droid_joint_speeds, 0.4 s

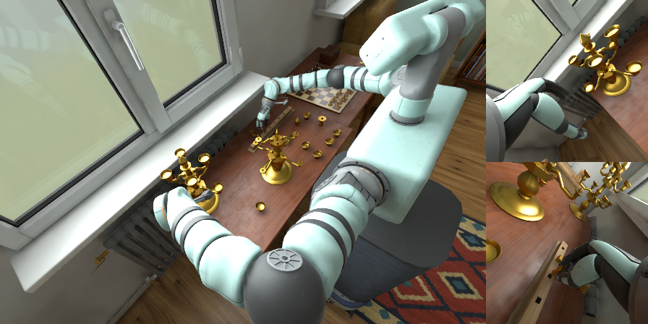R joints 64 36 -61 53 -92 70 90, 585 -138 71, -2 0 -100, 11 99 0, 7, tips 13 29 104, 20 49 105, 4 49 105. L joints 32 129 -45 117 119 -31 20, 415 475 313, 0 -1 -100, -100 0 0, 70, tips 12 2 105, 20 -80 105, 5 -80 105. Torso joints 259. Base. Camera 37 536 909, 46 -41 -79, -76 -64 -11

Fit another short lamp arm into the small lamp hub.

[0.20, 0.23, -0.06, 0.73, -0.09, 0.15, 0.39, 1.00, 0.000, 0.000, 0.000, 0.000, 0.000, 0.000, 0.000, 0.000, 0.000, 0.00, 0.00, 0.00, 0.00, 0.00, 0.00, 0.00, 0.12, 0.000, 0.000, 0.000, 0.000, 0.000, 0.000, 0.000, 0.000, 0.000, 0.000, 0.000, 0.000, 0.000]
